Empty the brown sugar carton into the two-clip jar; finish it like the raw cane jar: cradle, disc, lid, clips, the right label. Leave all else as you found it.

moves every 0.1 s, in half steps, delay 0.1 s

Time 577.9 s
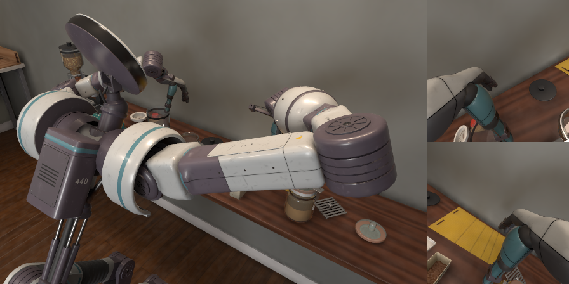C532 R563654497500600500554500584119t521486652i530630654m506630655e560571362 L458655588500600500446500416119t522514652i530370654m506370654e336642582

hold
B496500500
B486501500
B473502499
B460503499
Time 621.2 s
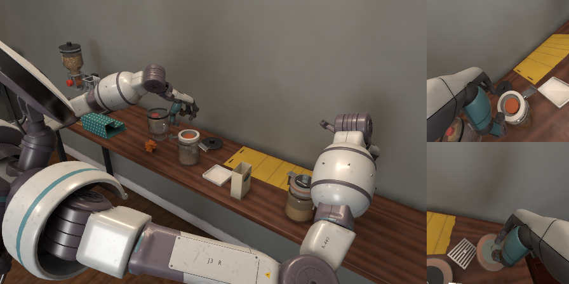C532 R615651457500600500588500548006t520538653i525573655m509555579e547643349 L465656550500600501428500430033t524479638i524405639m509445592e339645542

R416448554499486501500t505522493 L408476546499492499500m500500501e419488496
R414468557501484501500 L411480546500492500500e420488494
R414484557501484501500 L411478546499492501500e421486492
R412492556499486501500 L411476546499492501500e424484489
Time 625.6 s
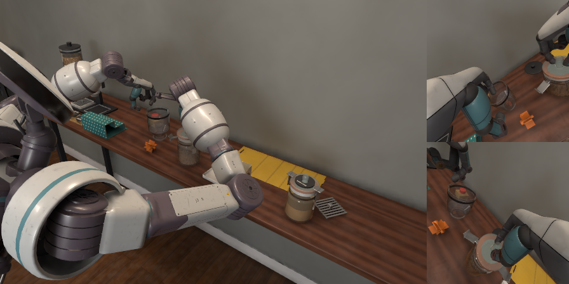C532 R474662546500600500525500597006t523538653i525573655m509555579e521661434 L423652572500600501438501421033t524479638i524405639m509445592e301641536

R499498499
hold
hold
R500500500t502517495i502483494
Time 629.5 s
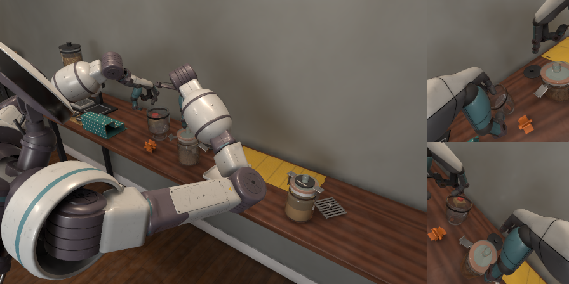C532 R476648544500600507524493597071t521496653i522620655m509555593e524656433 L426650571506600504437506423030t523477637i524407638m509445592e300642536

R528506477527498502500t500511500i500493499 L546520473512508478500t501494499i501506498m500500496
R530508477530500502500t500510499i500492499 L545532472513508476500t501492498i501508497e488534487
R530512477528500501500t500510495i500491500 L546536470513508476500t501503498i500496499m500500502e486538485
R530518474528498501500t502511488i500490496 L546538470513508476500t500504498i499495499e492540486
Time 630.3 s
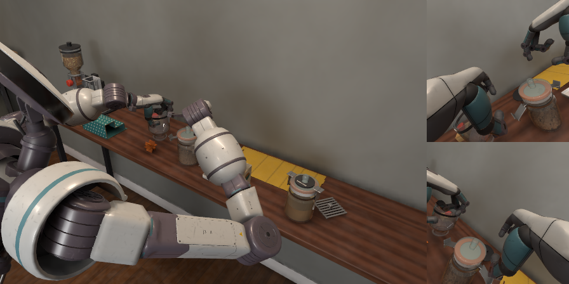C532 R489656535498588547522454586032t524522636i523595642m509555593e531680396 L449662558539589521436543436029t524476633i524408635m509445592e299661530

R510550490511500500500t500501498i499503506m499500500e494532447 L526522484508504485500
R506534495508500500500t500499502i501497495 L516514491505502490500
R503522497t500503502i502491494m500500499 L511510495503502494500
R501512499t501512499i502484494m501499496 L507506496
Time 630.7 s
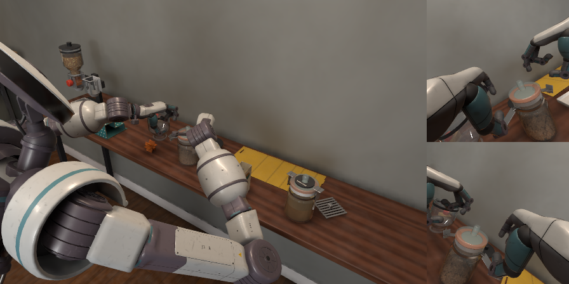C532 R491666534497584554522448582030t524524635i523594643m508555593e530685388 L454666555548584524439552440029t524476633i524408635m509445592e300667528

R500508500t502519495i503481495
R500504500t501513496i502487496m500500496 L501502499
Rt500495500i500506496m500500504 L500502500501500499500
Rt499486502i499514498
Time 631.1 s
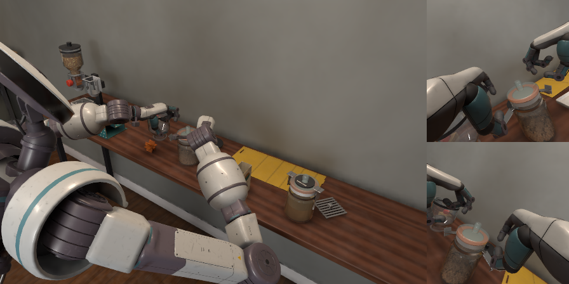C532 R491667534497584554523448582004t525541631i526576637m509554588e529685387 L455667555549584524439553441029t524476633i524408635m509445592e300668527

Rt499485502i498515498 L500500500
Ri499508499
hold
R499508501 L504508499
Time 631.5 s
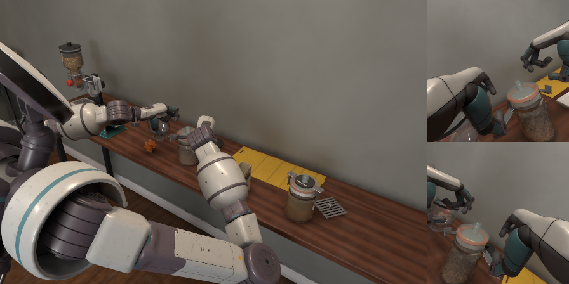C532 R491667534497584554523448582028t524525634i524592635m509554593e530685388 L455667555550583525440553441029t524476633i524408635m509445592e300668527

R493524507 L511524500
R490542510 L516540499
R488554511 L516554499e509522492
R491560508 L513560499
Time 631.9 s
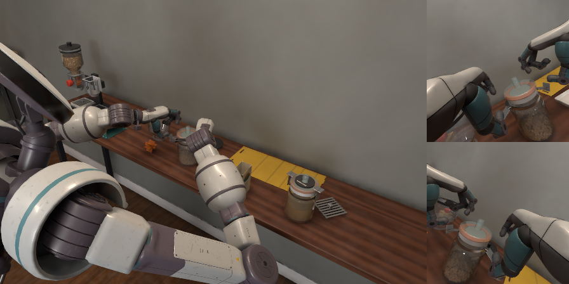C532 R489673535497584554523448582028t524524634i524593635m509554593e527690387 L458673555550583524440553441029t524476633i524408635m509445592e302672526

R496558507 L510556499
R501548510 L510546505
R508526520 L514526517
R513506526 L515508527
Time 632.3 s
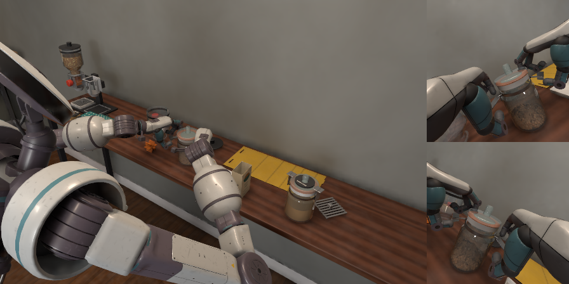C532 R489684537497584554523448582029t524524634i524593635m509554593e523694386 L460684556550583525440553441029t524476633i524408635m509445592e304677524

R519494523 L509494530
R521486513 L502484523
R518474502e517478500 L492474515
R514466495 L490468510
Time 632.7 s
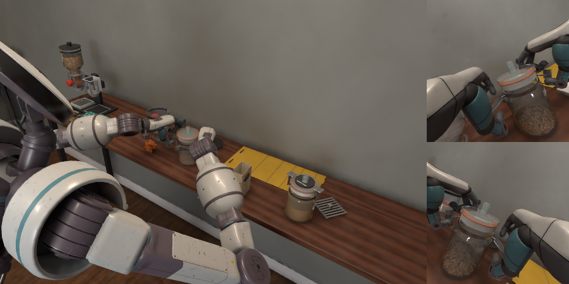C532 R493683542497584554523448582029t524524634i524593635m509554593e525691389 L462682561549583525440553441030t524476633i524408635m509445592e305675526

R509464495 L491464505
R504464499t499500499 L496464504m500501500
R500462503m499500499 L503464500t499499500e504476513
R493466507 L509466497e511480514
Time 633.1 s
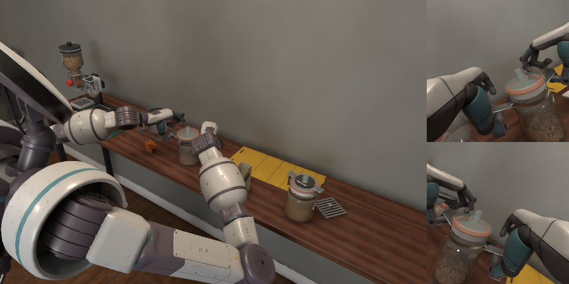C532 R495675541497584554523448582029t524523633i524593635m509554593e527688390 L460675562550583525440553441030t525477634i524408635m509446593e305671528

R488472508 L511470495t499499499
R487480510 L513480493
R488484508 L513484493
R489490505m501500500 L512490492t499500499
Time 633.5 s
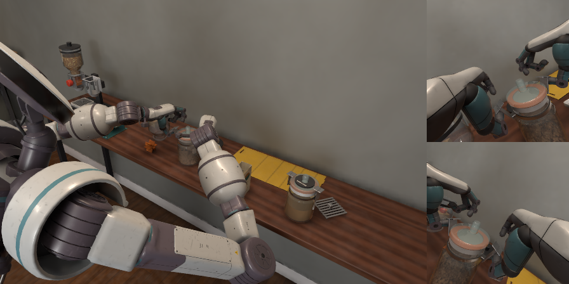C532 R492670543497584554523448582030t524523633i524593635m508554593e527687395 L463670561550583525440553441029t524476633i524408635m509446593e308670530

R489494505 L510494493
R487498507 L510498493
R487498507t501501500 L510498493t501500500
R487500507t503501500 L512498492
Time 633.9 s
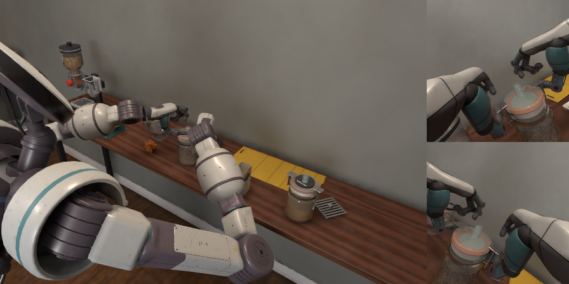C532 R490669544497584554523448582030t521523633i524593635m509554593e526687397 L465669560549583525440554441029t521477633i524408635m509446593e310670530

R484500507t505500500 L513500490t505500501
R484500507501500501500t507500500 L514500489
R484500507t509500500 L516500488t509500501
R484500507t511500500 Lt510500501
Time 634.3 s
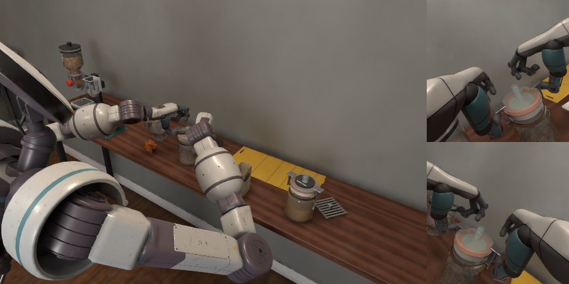C532 R489668545497584555522447582029t518524633i524593635m509554593e526687398 L466668559549583525439553441029t517476633i524408635m509446593e312670530

Rt512500500 L513502490t512499501
Rt513501500 Lt513500500
Rt515501500 Lt514500500
R486502505t516501500 Lt516500500
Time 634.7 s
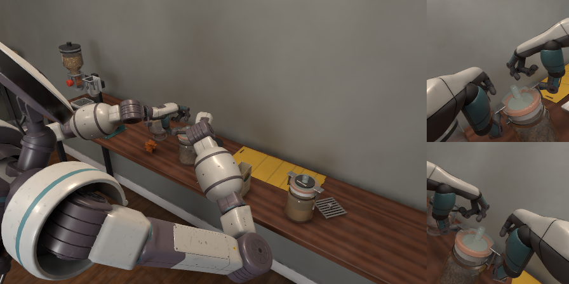C532 R489668545497584554521447582029t518524633i524593635m509554593e526687398 L466668559549584525439553442028t517476633i524408635m509446593e312670530

R490502504t517501499 L510502493t517500500
R499504501t518501499 L503502500t518500500
R506504500e502498496 L498504504t518500500
R510504499 L494504508
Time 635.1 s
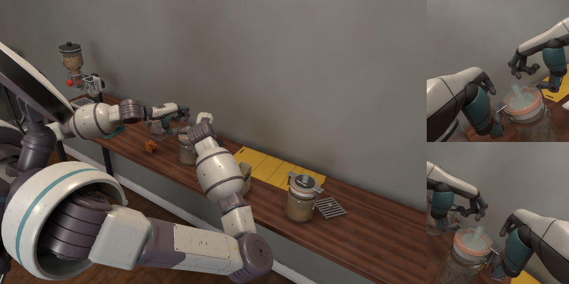C532 R490669545497584554521447582029t522524633i524593635m509554593e526687397 L466669560549584525438553442028t522476633i524408635m509446593e311670530

R513504499 L490504510
R517504495t507500499 L487504512t507500499
R526502489 L477502516t505500499
R542500480t495500500 L460500524t494500500e459478495
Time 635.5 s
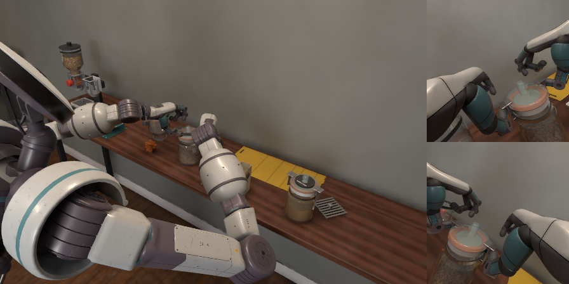C532 R494669544496584555522447582029t535524632i524593635m509554593e528685393 L463669564550583524439553441029t536476633i524408635m509446593e306669529

R549484467t490499501 L450480525499498501500t490500501
R545450457497502500500t490499501 L446446518t490500501
R537432452489504500500 L445426511494498508500
R530438447476508501500 L442424511488492519500t497500500
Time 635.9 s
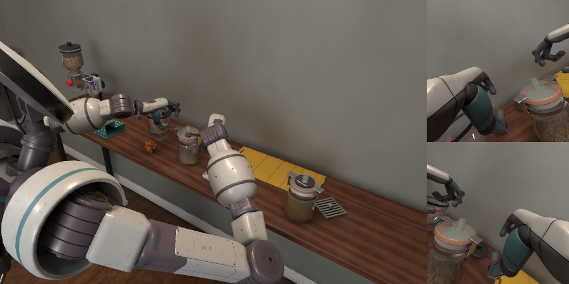C532 R504663536497584554523448582030t526523633i524593635m509554593e534678386 L452662568548584524439552440029t526476633i524408635m509446593e297659530

R527452444466510502500e537424504 L443438510484490526500
R526458443463510502500 L446460510481488529500
R526460443463510502500 L446474510481488532500
R524464444463512502500 L443480510479488533500
